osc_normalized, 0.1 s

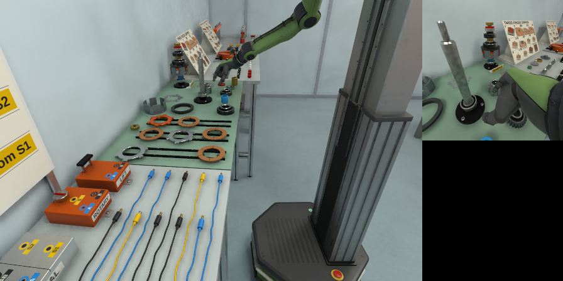R 416 -480 899, 50 24 -83, 45 -89 1, 35, tips 15 13 124, 15 82 126, 6 44 74, -10 40 66. Base. Camera 392 818 1303, 5 -86 -51, -100 -3 -4

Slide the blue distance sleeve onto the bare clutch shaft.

[-0.117, 0.041, -0.025, -0.008, 0.034, 0.061, 0.34, 0.000, -0.008, 0.000, 0.000, 0.000, 0.000, 0.000, 0.000, 0.000, 0.000, 0.000, 0.000, 0.000, 0.000, 0.000]
